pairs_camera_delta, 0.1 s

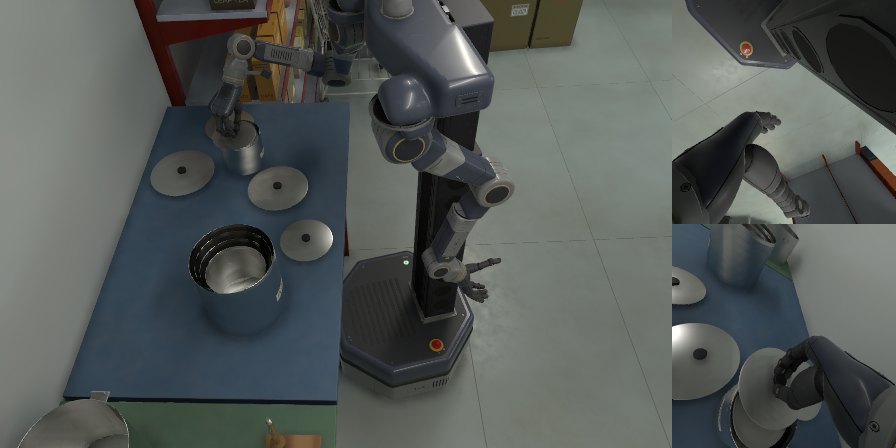R -298 -271 1645, 4 66 75, -51 65 -55, 13, tips 14 31 124, 24 58 126, 6 60 125, -10 43 56, -22 41 51. L 454 150 1665, 97 -9 23, 12 -67 -74, 96, tips 15 21 118, 21 -115 119, 4 -115 120, -13 -116 117, -28 -113 96. Base. Camera 2051, -7 -64 -77

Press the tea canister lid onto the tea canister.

R: position x=-4 y=-18 z=+18 rotation rx=+0.3 ry=+0.2 rz=-0.1 grip=-13 thumb thumb_x=+5 thumb_y=+30 thumb_z=-13 index index_x=-4 index_y=-17 index_z=-7 middle middle_x=+0 middle_y=-13 middle_z=-6 ring ring_x=+0 ring_y=+0 ring_z=+0 little little_x=+0 little_y=+0 little_z=+0 | L: position x=+0 y=+0 z=+0 rotation rx=+0.0 ry=+0.0 rz=+0.0 thumb thumb_x=+0 thumb_y=+0 thumb_z=+0 middle middle_x=+0 middle_y=-1 middle_z=+1 ring ring_x=+0 ring_y=+0 ring_z=+0 | base forward=+0 left=+0 turn_left=+0.0
